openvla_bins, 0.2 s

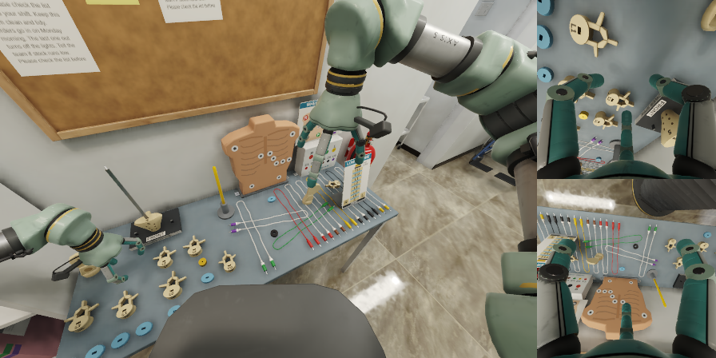R 127 -45 410, 0 72 69, -100 1 -1, 142, tips 0 -82 147, 71 41 147, -71 41 147. L -456 269 571, 4 71 71, -99 -6 12, 73, tips 0 45 147, 39 -22 147, -38 -22 147. Base. Camera 1470, 0 -72 -69

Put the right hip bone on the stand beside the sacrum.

128 128 128 128 128 128 255 128 128 128 128 128 128 128 128 128 147 143 117 128 168 169 130 128 128 128 128 128 128 128 128 128 128 128 128
